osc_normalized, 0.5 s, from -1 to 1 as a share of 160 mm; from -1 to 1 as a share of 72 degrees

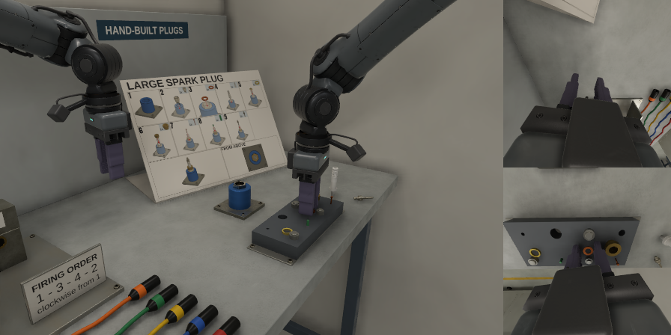R 342 -351 44, 0 0 -100, 81 -59 0, 27. L 441 40 112, 0 0 -100, -85 -52 0, 33. Base. Camera -300 -93 387, 91 -19 -36, -20 -98 1

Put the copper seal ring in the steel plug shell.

[-0.003, -0.005, -0.014, 0.000, 0.000, 0.000, 0.69, 0.000, 0.000, 0.000, 0.000, 0.000, 0.000, 0.30, 0.000, 0.000, 0.000]
